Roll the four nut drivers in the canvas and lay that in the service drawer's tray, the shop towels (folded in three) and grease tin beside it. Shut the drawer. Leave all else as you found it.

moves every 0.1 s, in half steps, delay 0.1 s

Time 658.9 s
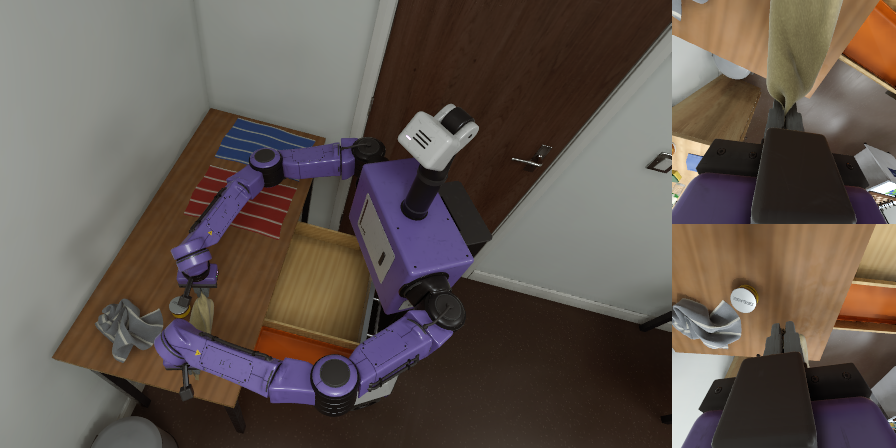C555 R442772369500600500600500506007e480718444 L446772317500600500600500505007e525703295

R502498501 L502498501 B500500505
B500500505
B500500504
B500500504
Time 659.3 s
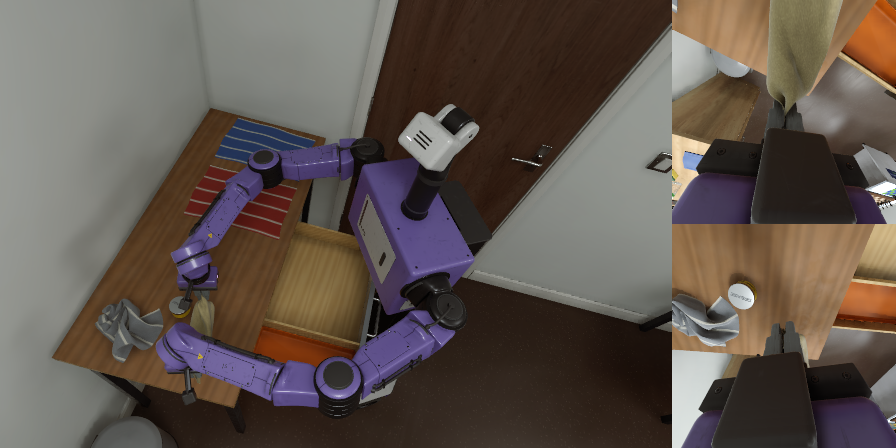C555 R443772367500600500600500507007e479718443 L447772315500600500600500506007e527703294

hold
B500500502
hold
B500500501
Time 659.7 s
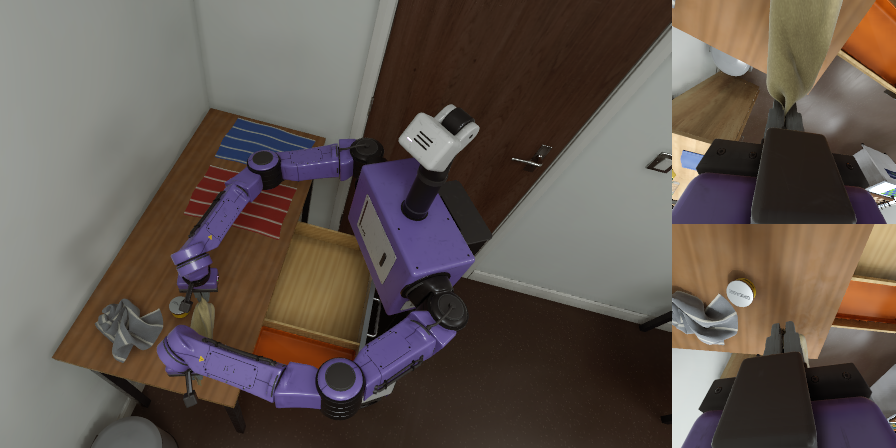C555 R443772366500600500600500508007e479718442 L448772314500600500600500507007e528703293

B500500502
B500500505
B500500506
hold
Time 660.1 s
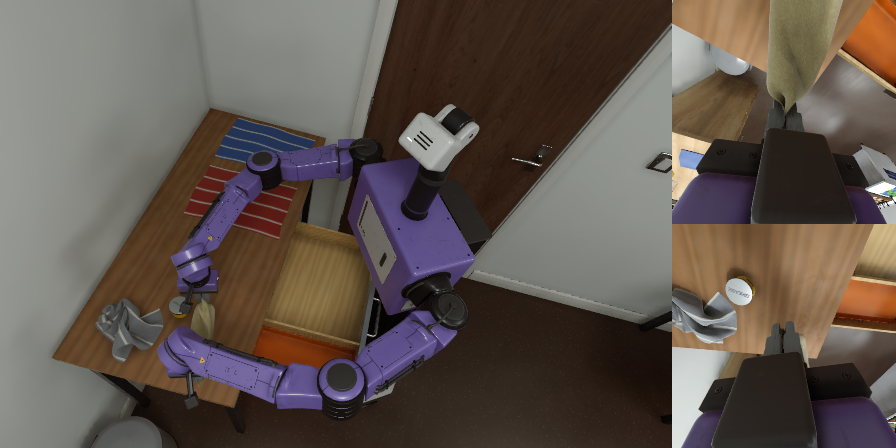C555 R443772365500600500600500509007e478718441 L448772313500600500600500508007e529703293

hold
hold
hold
hold
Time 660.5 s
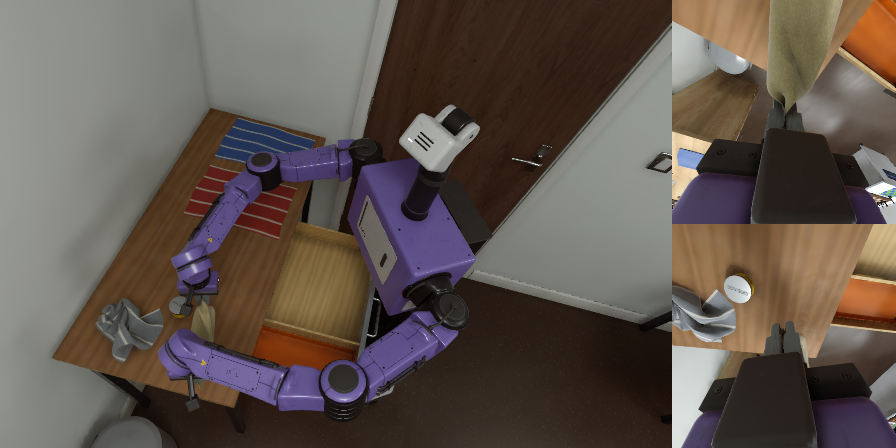C555 R443772364500600500600500509007e478718440 L449772312500600500600500509007e529703292

hold
R503500500 L504500501500498500500
R505502504500498500500 L508502503
R508506506500494500500 L515506507500494500500
R511508509500492500500 L523508510500492500500
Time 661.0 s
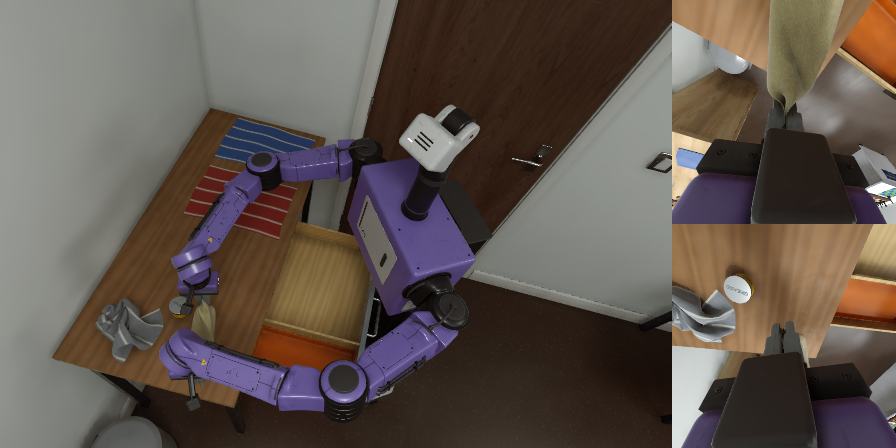C555 R444772364500600500600500509007e478719441 L449772312500600500600500509007e530703292

R515512510500490500500 L533512513500490500500
R521516512500488500500 L540516516500488500500
R525520514500484500500 L551520519500484500500
R529522515500482500500 L560524524500482500500e532496466
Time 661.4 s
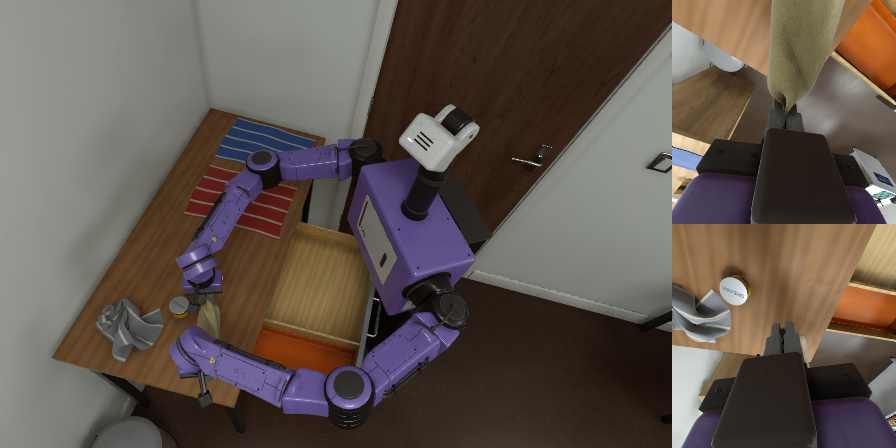C555 R446774366500600500599500515007e478720444 L454774314500600500599500515007e532701288

R533526516500478500500 L567526527500478500500
R536530516500476500500 L576530529501476498500
R537532514500474497500 L581530530501474498500
R539532512500474497500 L583532530501474498500e532496472
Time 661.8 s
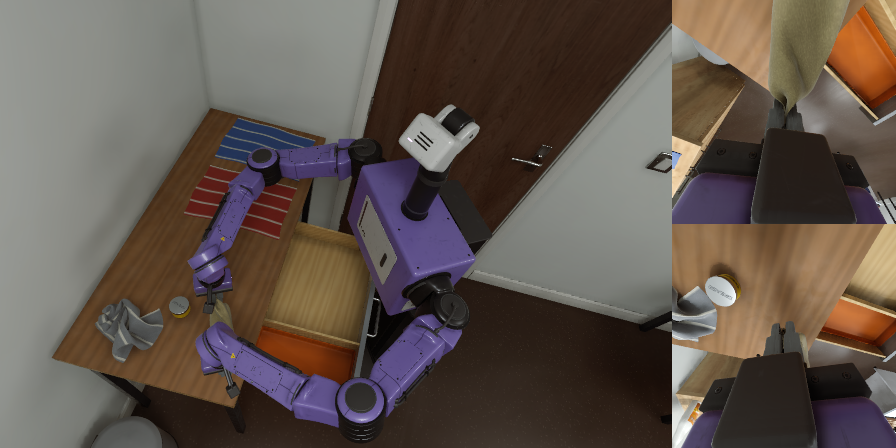C555 R452779369499600500596501528007e478722448 L466779319499600500596501528007e538700283

R538532510500474500500 L582532529501472498500e531500473
R538532507500472500500 L582532529501472498500
R537532501500472500500 L581530526500472500500
R538530497501470498500 L581530523500472500500
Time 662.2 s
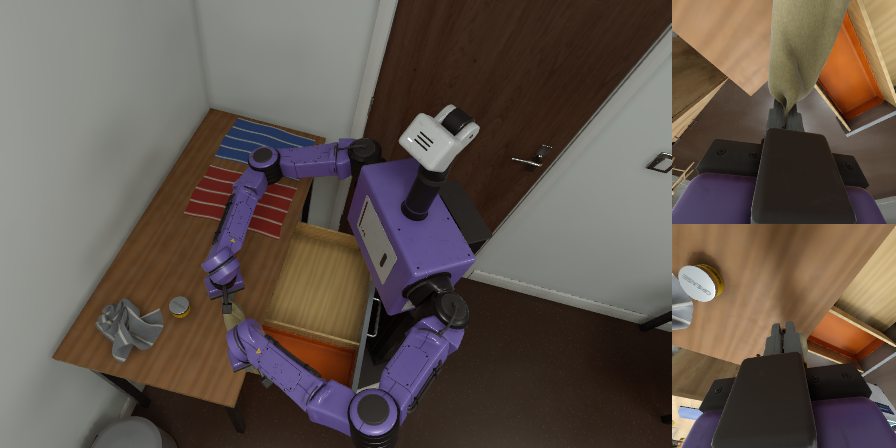C555 R458785370500600500590500544007e479725452 L481785324500600500590500544007e544699278

R538528494500470500500 L580530522500470500500e524504483
R537528491500470500500 L580528522501470498500
R537528488498470499500 L580528522501468498500
R538528484498468499500 L582528521501466498500
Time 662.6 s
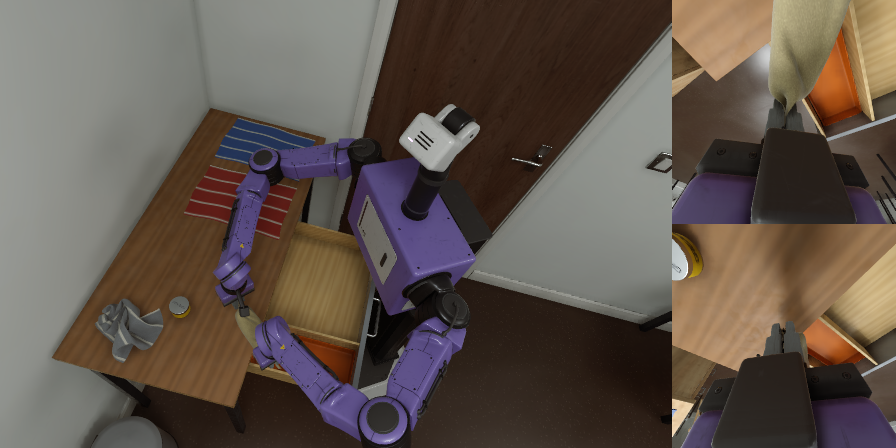C555 R465790370500600500580500560007e479727452 L495790328499600500580501559007e548699274

R538526481498466499500e505516484 L581526523500466500500e520506490
R537524478500466500500e505516481 L580524524500466500500e517510488
R538524477500466500500 L577524525500468500500
R540524475500468500500 L574526522501468498500
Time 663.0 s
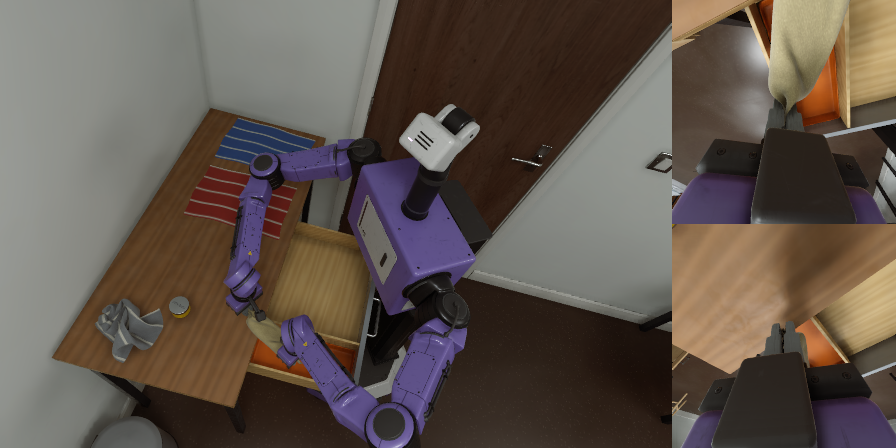C555 R472796366500600500566500575007e480729449 L510795332500600500566501575007e552700272

R540526475500470500500 L569526519501470498500
R538526477500472500500 L565526518501470498500
R537526476500474500500 L560524514500474500500e505518497
R537524476498476499500 L556524513500478500500e507522495
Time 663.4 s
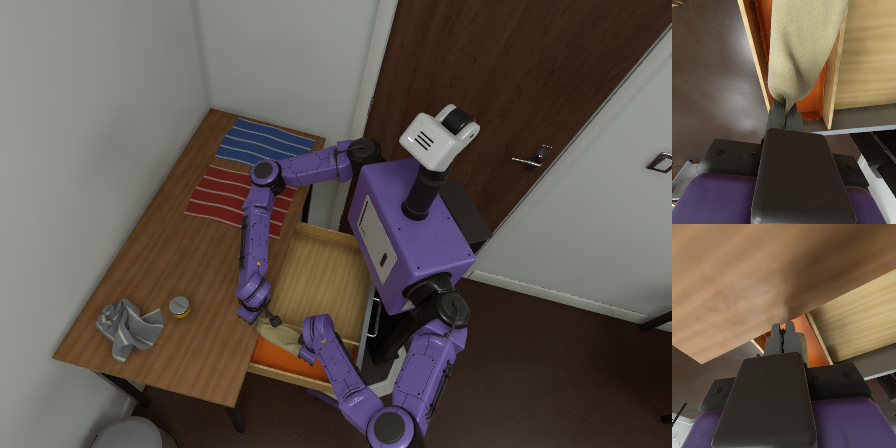C555 R479800362500600500550500586007e481731444 L523800336500600500550500586007e553702271

R535524474498480499500 L552524508500480500500e512522491
R538524474500480500500 L551524507500480500500e512522491
R538522474500482500500 L549524505500482500500e512522491
R538522474499482502500 L548522504500482500500e511524493
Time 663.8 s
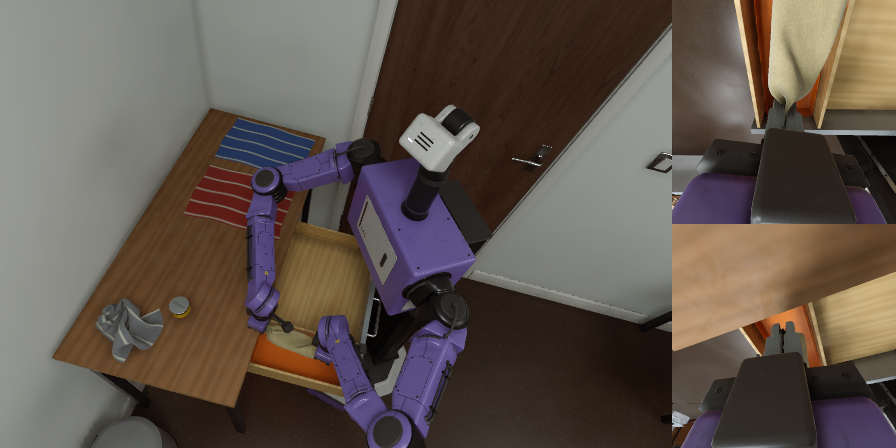C555 R485805357500600500538500593007e482734439 L533805338500600500538500593007e555706270

R536524477500484500500 L544524502500484500500
R532524479500486500500 L540524504500484500500
R528526481498488499500 L533526503500488500500
R522530484498490499500 L526528503500490500500
